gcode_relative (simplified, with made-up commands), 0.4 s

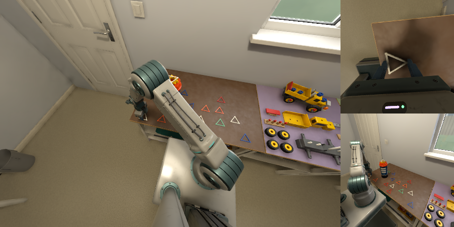R 336 464 763, 0 0 -100, 100 0 0, 56. Base. Camera -12 167 1538, 47 12 -87, 24 -97 0

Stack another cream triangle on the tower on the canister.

G91 G1 X11.4 Y-11.5 Z71.9 A0.1 B-0.1 C-3.4 S46.4
